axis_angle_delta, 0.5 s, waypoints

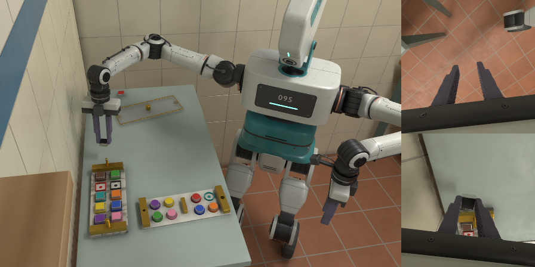R 369 -609 86, 17 4 -98, -27 96 -1, 29. L 449 210 113, 0 0 -100, -100 3 0, 38. Base. Camera 1256 32 1014, -73 -22 -64, -32 94 5

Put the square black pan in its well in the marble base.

right position: 10.3 9.0 3.0; rotation: 0.03 -0.03 1.00 11.6; gripper: 1.9
left position: 0.0 0.0 0.0
base: 0.0 0.0 0.0
